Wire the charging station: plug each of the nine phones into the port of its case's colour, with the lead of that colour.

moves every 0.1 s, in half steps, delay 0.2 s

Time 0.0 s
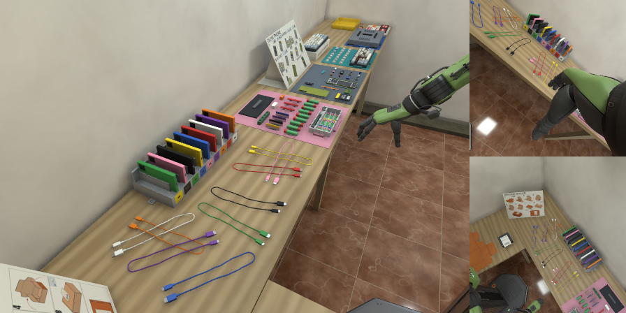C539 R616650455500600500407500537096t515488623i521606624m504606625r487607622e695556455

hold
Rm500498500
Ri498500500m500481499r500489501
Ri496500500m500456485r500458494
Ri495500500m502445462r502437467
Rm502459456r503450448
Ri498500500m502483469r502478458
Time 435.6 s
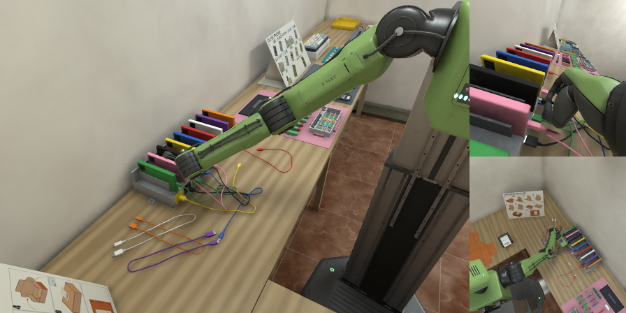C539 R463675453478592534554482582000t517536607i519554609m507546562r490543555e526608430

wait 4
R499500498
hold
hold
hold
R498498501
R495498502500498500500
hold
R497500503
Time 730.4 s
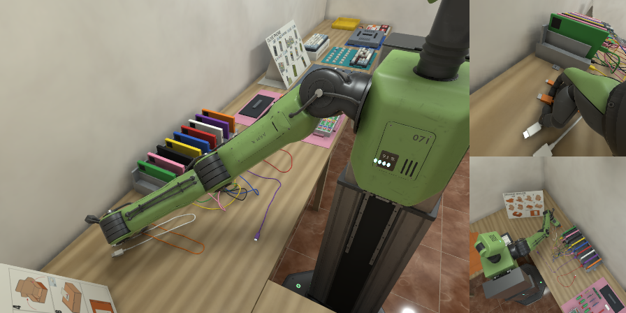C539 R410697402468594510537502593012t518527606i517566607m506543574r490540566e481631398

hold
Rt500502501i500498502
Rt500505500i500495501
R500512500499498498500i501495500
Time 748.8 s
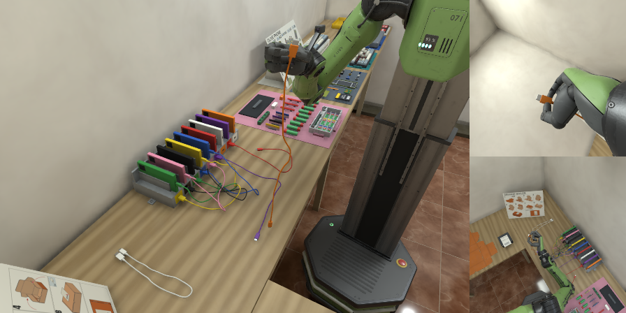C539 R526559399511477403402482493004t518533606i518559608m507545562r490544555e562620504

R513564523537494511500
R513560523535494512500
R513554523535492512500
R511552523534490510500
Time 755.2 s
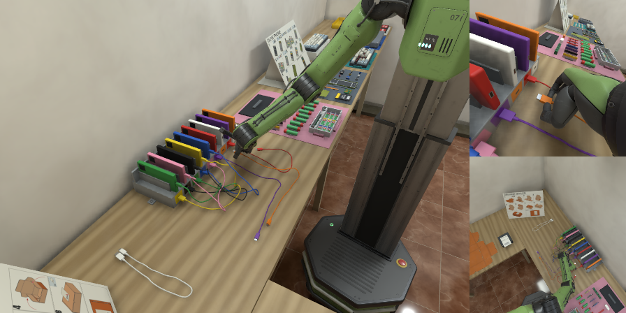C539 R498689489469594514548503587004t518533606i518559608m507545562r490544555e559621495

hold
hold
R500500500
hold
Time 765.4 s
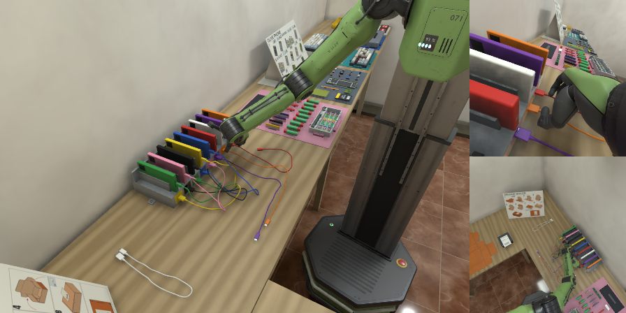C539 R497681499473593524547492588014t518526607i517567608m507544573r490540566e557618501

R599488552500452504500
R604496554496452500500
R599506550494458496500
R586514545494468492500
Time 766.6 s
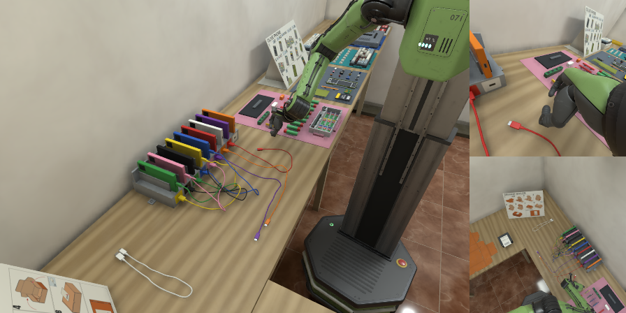C539 R532681517467594502498497600013t518527607i517566608m507544574r490540566e585604544

B500500524
R499500498 B500500538
B500500540
B500500528
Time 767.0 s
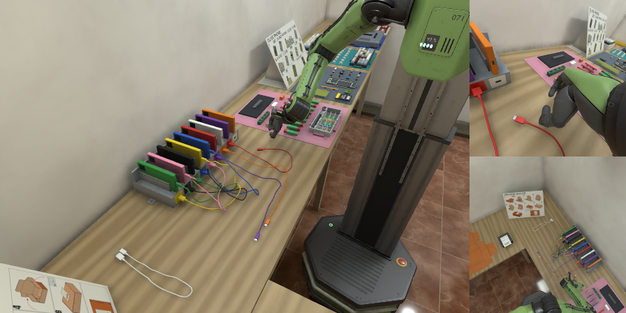C539 R530681511467594500493497600013t518527607i517566608m507544574r490540566e581604540

hold
hold
hold
hold
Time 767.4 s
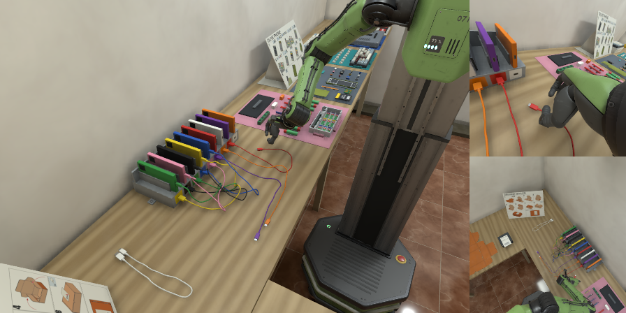C539 R528681505467594499488497599013t518527607i517566608m507544574r490540566e577604537

hold
hold
R500514500497502499500
R501530502494502500500
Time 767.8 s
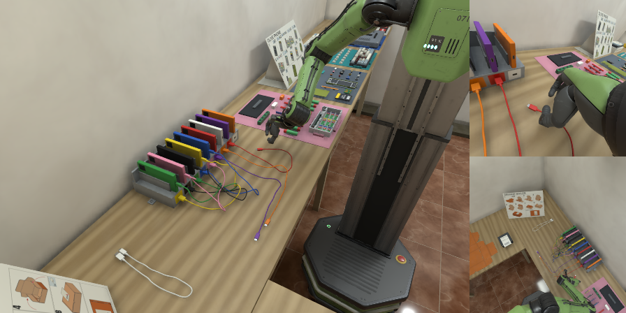C539 R528681505467594499488497599013t518527607i517566608m507544574r490540566e577604537

R501536502491504499500
R500532500
R499520498496502499500
hold
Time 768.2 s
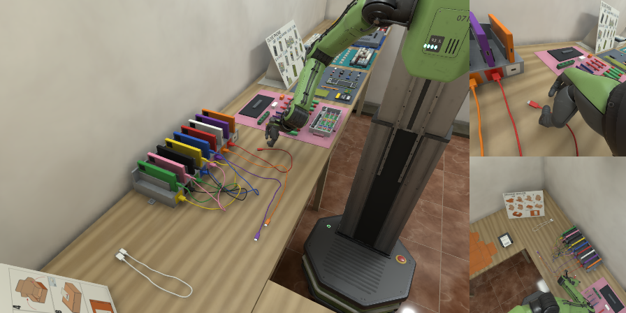C539 R528688505468594495490502600013t518527607i517566608m507544574r490540566e579607536

R502500499
hold
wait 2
R489510500501506502500
R479520501501514504500
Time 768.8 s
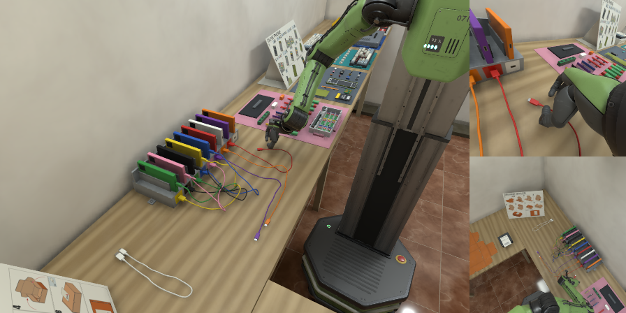C539 R528689505467594494490503600013t518527607i517566608m507544574r490540566e579607535

R472526499501518504500
R474526499503516503500
R478524497503512501500
R485520499
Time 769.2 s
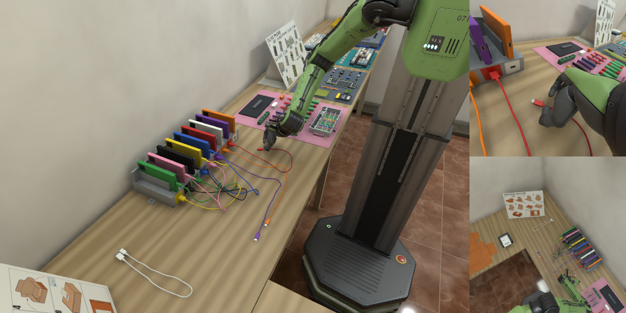C539 R524693505465594498500502600013t518527607i517566608m507544574r490540566e578612529

R492514501500504500500
R498510501
R500510500499500498500
R500510500
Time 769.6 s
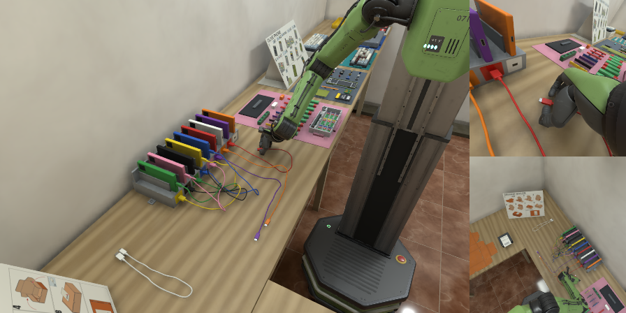C539 R521697505465594501505501600013t518527607i517566608m507544574r490540566e577614526

R500508500499500498500t499500500
hold
Rt499500500i500498500
Rt499503499i500496499m500500498r500500498
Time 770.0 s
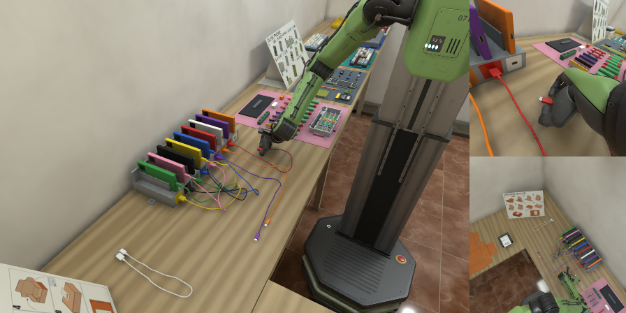C539 R521697505466594501505501600012t519528606i518566607m507544574r490540566e577615525

Rt499507498i501492498m500500497r500500497
R498506501t500515495i502486495m500500497
R498506501t502521490i504481490m500500497r500500497
Rt501519492m500500497r500500497
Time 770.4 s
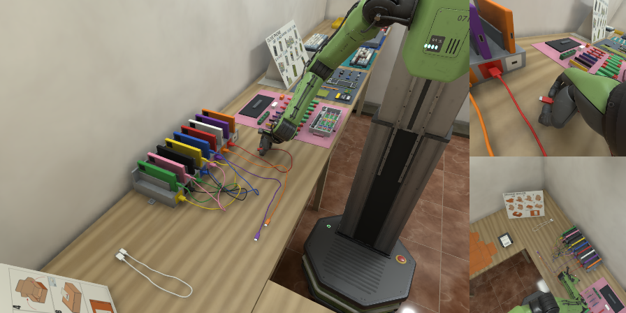C539 R521698505466594501505501600005t519532604i518561605m507544571r490540564e577615525

Rt502519491i504483491m500500497
Ri504482490m500500497r500501497
Rt501518489m500500497
Rt501518488m500500497r500501497
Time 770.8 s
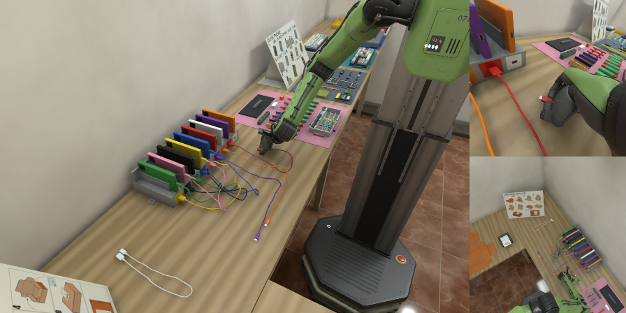C539 R521698504466594501505501600001t519536605i518560605m507544568r490540560e577615525

R497506503
Rm500501498r500501498
R497504503
R497502503500500500500
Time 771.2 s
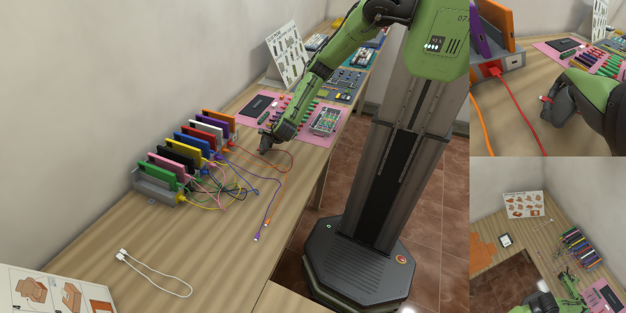C539 R521698504466594501505501600001t519536605i519559605m507544564r490542557e577615525

R497500503
R497496503
R496490501501500502500t500517489i503483490m500500499r500501499
R487480500500498506500t500515490i503485491
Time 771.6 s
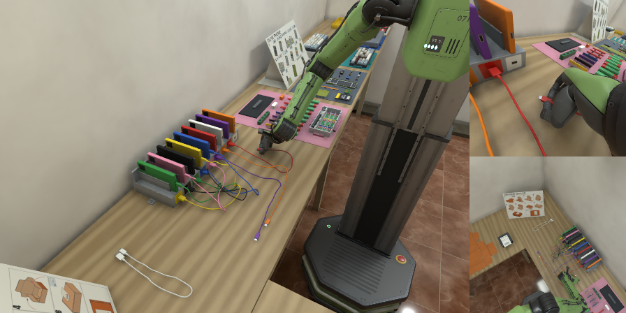C539 R521697505466594501505501600001t520536605i518559606m507545563r490542556e577615525

R477472502501496508500t499511493i502489493m500500498r500501499
R473466501501496510500t499507496i501493496m500501498r500501498
R473466501501498510500t498504497i500496497r500501499
R484478502500498506500t499503497m500500501
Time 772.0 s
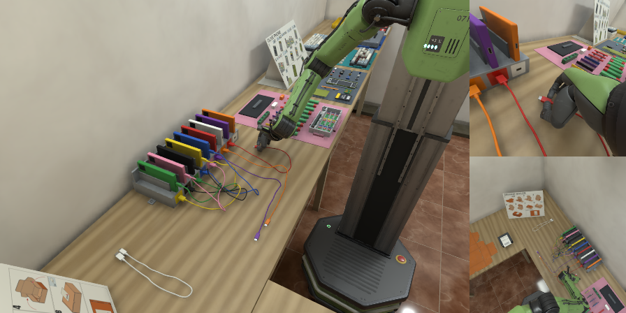C539 R517692505461592501503500600001t519535605i518558607m507545561r490544555e575612528

Rt499503498r500500501
R500498500t500508498i502491497
Rt500508497i502490496r500499501
R499498498
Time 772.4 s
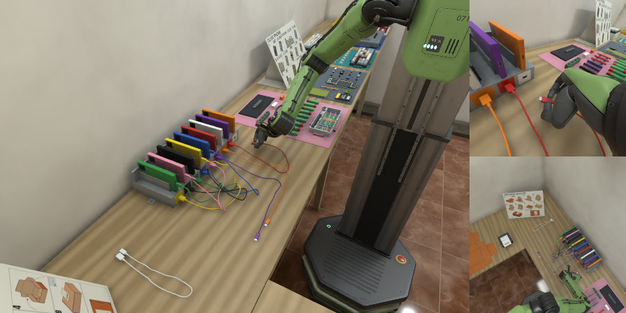C539 R515689505458591500502500600001t518535605i519558607m507545562r490544555e573610529

R501490496503492497500i501492496
R502480493507482491500t501507497i501493496
R502468489514470485500
R502458487519462481500t501506497i501494496
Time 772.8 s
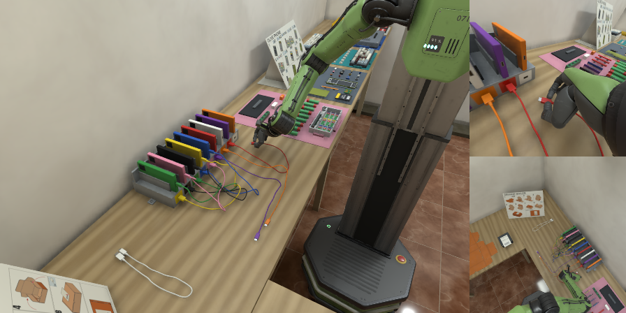C539 R515687504461592500496498600001t517535606i519558608m507545562r490543556e573609530

R502454482520456478500
R504454482522454477500i500494497
R503454478520452478500
R504456475520452478500t500505498
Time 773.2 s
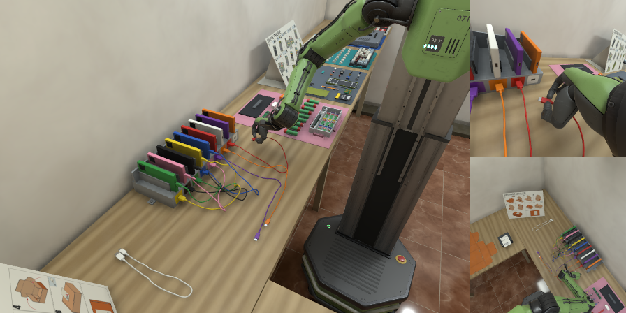C539 R516677501477597504461487591001t518535606i518558607m507545562r490543556e569604534

R505458473520452478500
R508462469518450479500
R509464467516450479500i501495497
R509468465515450482500
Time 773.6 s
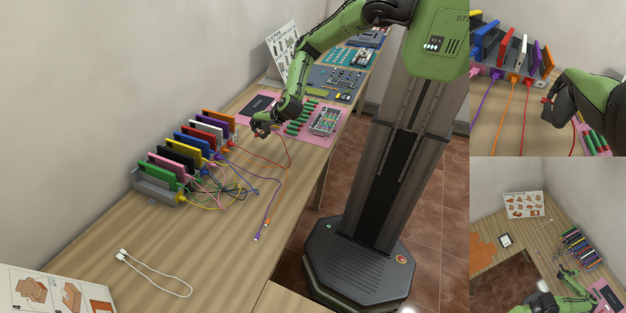C539 R517670496488599511434484573002t518535606i518558608m507545562r490543556e565598536

R510472462515448482500
R511474460513448483500
R514476461512448485500
R516476460512448485500
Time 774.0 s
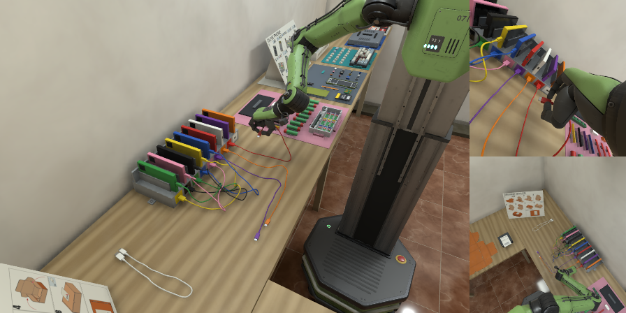C539 R520664489495598518410488542002t518535606i518558608m507545562r490543556e561594538

R517480460512446485500
R519482459510446488500
R522484460510446488500
R522486460509446490500
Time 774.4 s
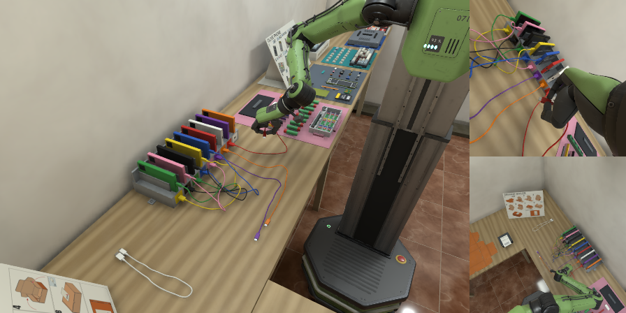C539 R523659481497597525400496505002t518535606i518558607m507545562r490543556e558590538

R524490461507446491500
R526492461507446491500
R531494461508444493500
R533494463506444494500
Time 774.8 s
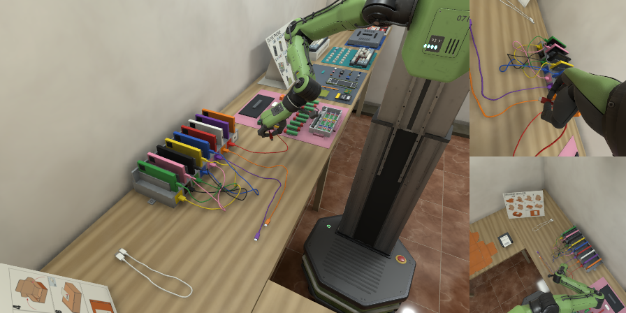C539 R528656473493595529406503466002t518535606i518558607m507545562r490543556e557588539

R535496466504444494500
R535498468502444495500
R540500471503444497500
R544502474503444497500
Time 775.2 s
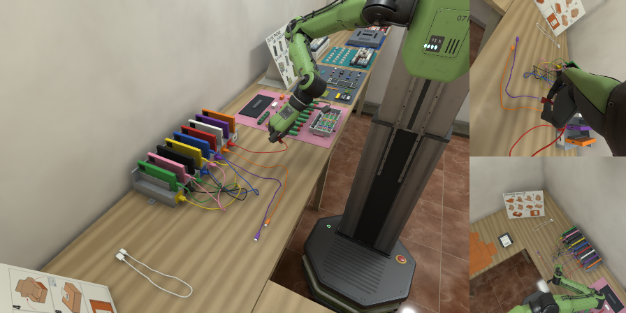C539 R534655466484595529427508432002t518535606i518558607m507545562r490543556e557585540

R548504481504446499500
R551506488504446499500
R552508503509446501500
R547508517514446503500t501506497i501494496
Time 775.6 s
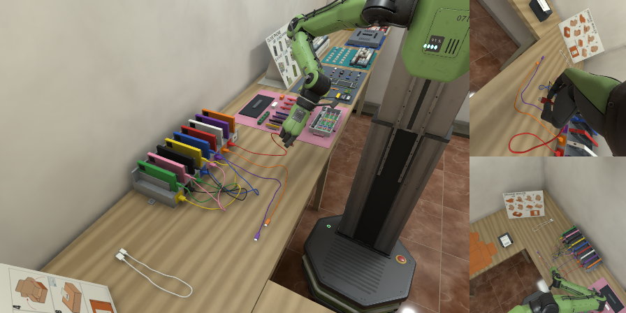C539 R545656461474594522463512408002t518535606i518558607m507545562r490543556e560585543

R532508531522450507500t501505498i501495497
R519508542527454511500
R499510545533458516500
R484512544535458519500
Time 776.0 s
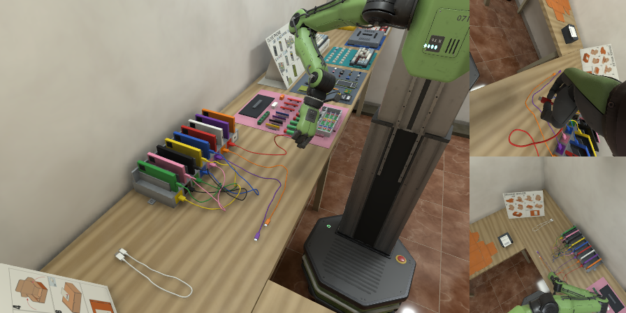C539 R550658467462589525492524403002t518535606i518558607m507545562r490543556e561580546

R469514539533458520500
R462514531530458519500
R456514524528456520500
R452516519526456520500
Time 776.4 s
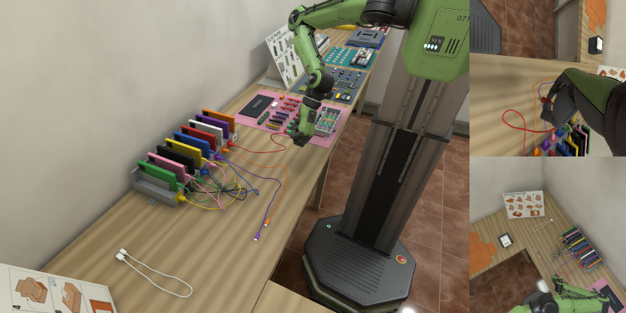C539 R544660475441576529516546412002t518535606i518558607m507545562r490543556e559578545

R450516514526454520500
R448514510524454519500
R448512508524452519500
R447512506524452519500
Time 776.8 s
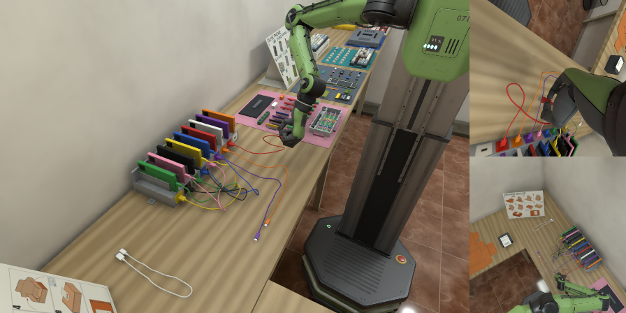C539 R531663478422560517536566434002t518535606i518558607m507545562r490543556e556577544

R446512502523452517500
R446512502521452518500
R441512500521452518500
R436512500519450519500
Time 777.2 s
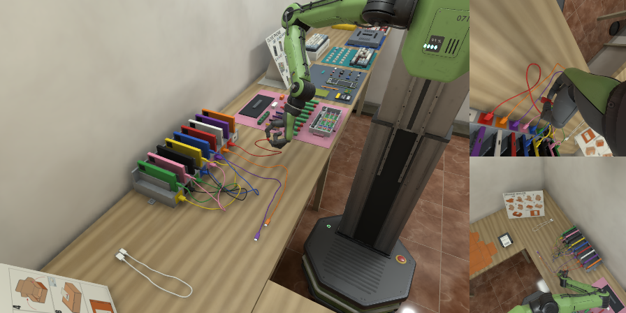C539 R521665478413549500544578456002t518535606i518558607m507545562r490543556e553575542

R430510500519450519500
R426508501520450520500
R423504500518452521500
R425500499518452519500
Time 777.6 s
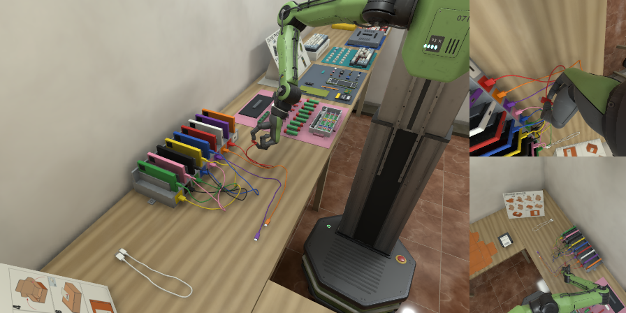C539 R507666477411539474543589484002t518535606i518558607m507545562r490543556e548573540

R432496499515456518500
R441496500512460517500
R451496500509470514500
R464496500506478511500
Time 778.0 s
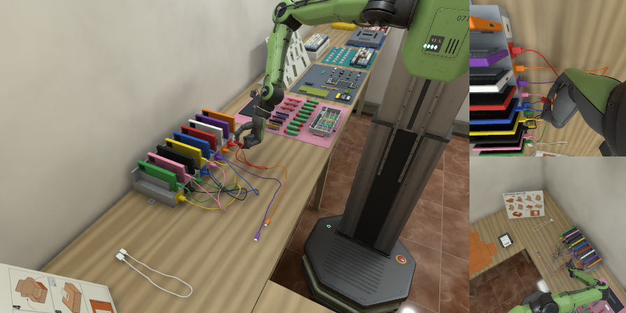C539 R493666476419532451533594507002t518535606i518558607m507545562r490543556e544571537

R481496500502488506500
hold
hold
R502500499501500502500
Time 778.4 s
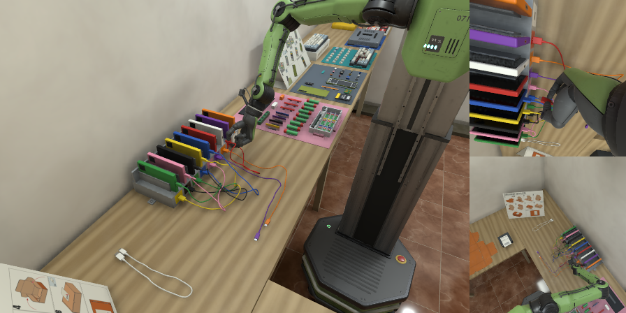C539 R488665476423529443527595512002t518535606i518558607m507545562r490543556e543570536

hold
R500500500500500500500
hold
hold
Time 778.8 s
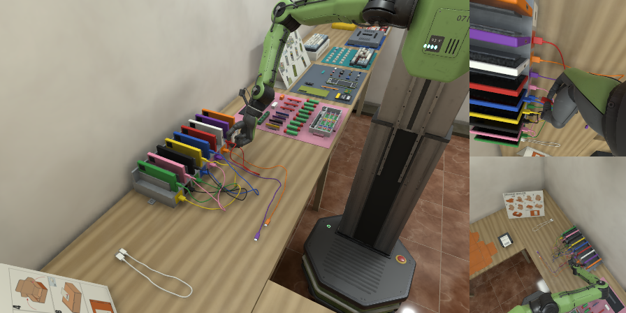C539 R488665476423529443526596513002t518535606i518558607m507545562r490543556e543571536

R482506502496496508500
R465512504493492515500
R456522503490490520500t500506497i501494496
R460528500491490522500t500505498i501495497
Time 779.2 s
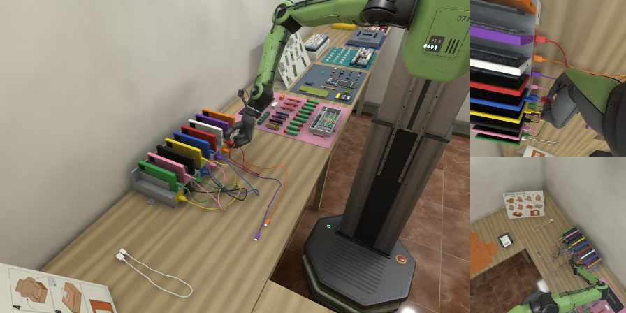C539 R484666476423524440522597511002t518535606i518558607m507545562r490543556e547576537

R464534496491492522500t500506497i501494496
R469532492490494519500t500508496i501493496
R471526491490498514500t501509496i502491495
R476516492491502512500t500508496i501493496
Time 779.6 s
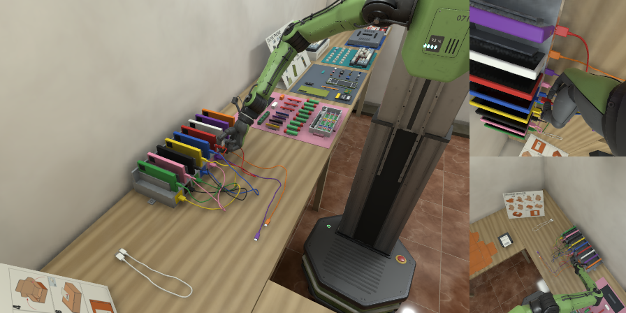C539 R477671476425508435506600505002t518535606i518558607m507545562r490543556e556593534

R484508491t500505498i501495497
R493502492
hold
R500500500500500500500
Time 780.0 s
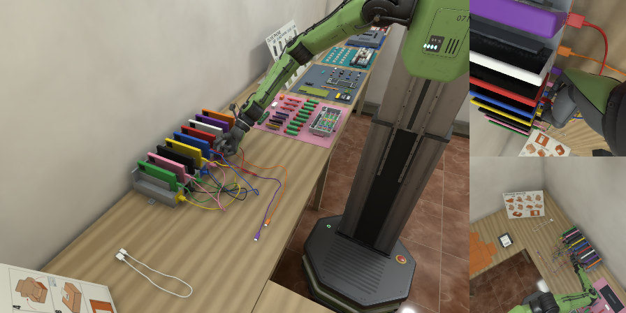C539 R473674474424501435501600501002t518535606i518558607m507545562r490543556e558600530

R500500500
hold
hold
hold
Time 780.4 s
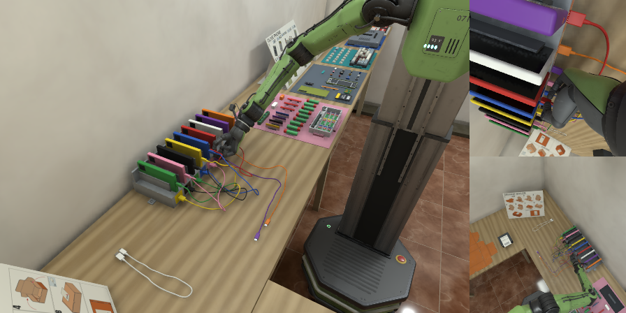C539 R473674474424501435501600501002t518535606i518558607m507545562r490543556e558600530

Rt500503499i500497499
R499500498t500500499i500499500
R499500496498500501500t500498500i500501500
R499500496
R499500496
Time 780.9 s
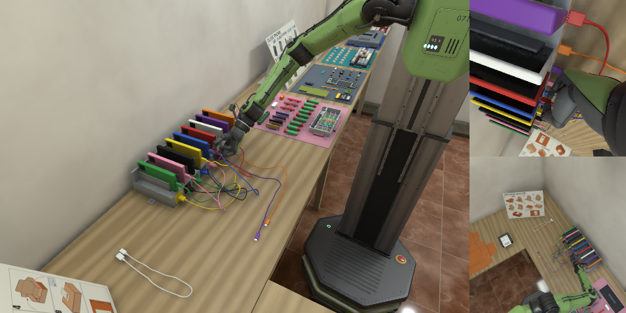C539 R473674474424501435501600500002t518534606i518558608m507545562r490543556e558600530

R498498494
hold
R499500496500500500500
hold
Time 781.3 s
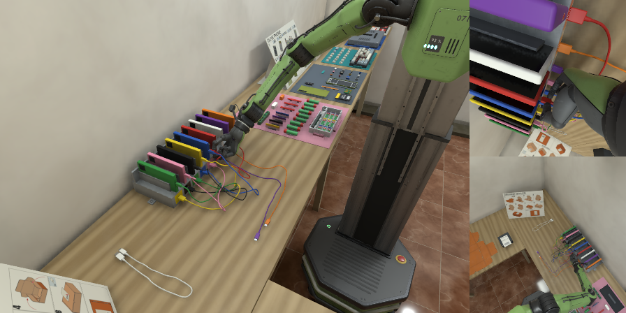C539 R473673473424500435500600500004t518533606i518559607m507545562r490543556e558601529

R499500498
R499498498500500500500
hold
R500500500i500501500
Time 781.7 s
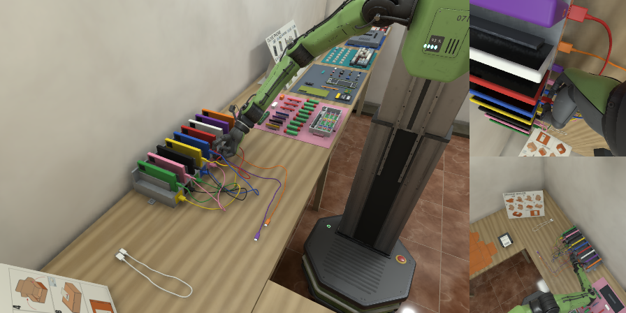C539 R472674473424500435500600500004t518533606i518559607m507545562r490543556e558601529

hold
R500500500t499504500i500497500m500498512r500497511
Rt499505500
Rt500502500i500501500
